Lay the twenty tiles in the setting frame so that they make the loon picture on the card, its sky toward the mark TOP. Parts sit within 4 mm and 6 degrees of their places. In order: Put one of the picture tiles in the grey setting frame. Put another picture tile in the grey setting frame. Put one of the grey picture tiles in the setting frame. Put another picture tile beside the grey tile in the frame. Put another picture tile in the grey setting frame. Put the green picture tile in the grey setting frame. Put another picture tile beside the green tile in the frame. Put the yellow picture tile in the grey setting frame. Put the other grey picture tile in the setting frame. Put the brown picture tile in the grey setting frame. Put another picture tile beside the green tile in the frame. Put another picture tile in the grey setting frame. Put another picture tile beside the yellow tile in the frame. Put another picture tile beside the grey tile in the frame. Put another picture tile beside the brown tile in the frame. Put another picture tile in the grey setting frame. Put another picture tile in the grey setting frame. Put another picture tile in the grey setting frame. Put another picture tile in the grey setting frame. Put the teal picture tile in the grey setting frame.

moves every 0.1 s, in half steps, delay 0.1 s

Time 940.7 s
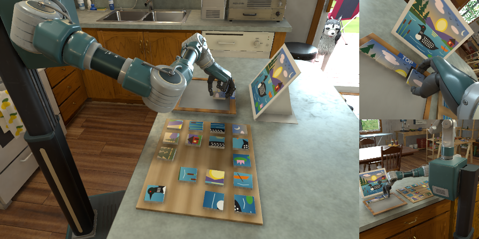C536 R536619465500600500599500485046t516516625i524576625m507577625r490542556l478541552e485573388

hold
R497506500
R496514499498502499500
R496520499
R496520502
R498514506
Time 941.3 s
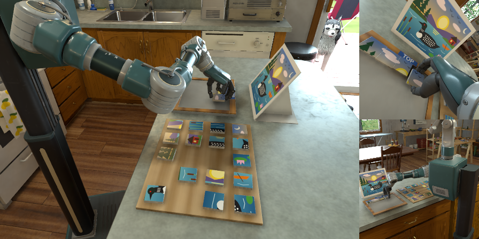C536 R535622464500600500599500484046t516516625i524576625m507577625r490542556l478541552e484574388

R500506507
R500504507
R498506503
hold
Rt500508499
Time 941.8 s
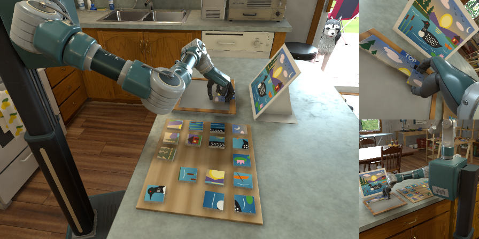C536 R536625465500600500599500484046t516516625i524576625m507577625r490542556l478541552e484575390

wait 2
R496500502500500497500t500504500i500498500m500498500
R496498502499500494500t501500500i500500501m500499500
R493494500497498485500t500499500i500501500m500501500
R491490498496498476500t500498500i500501500m500502500
R494492498496498476500t500498500i500502500m500503500
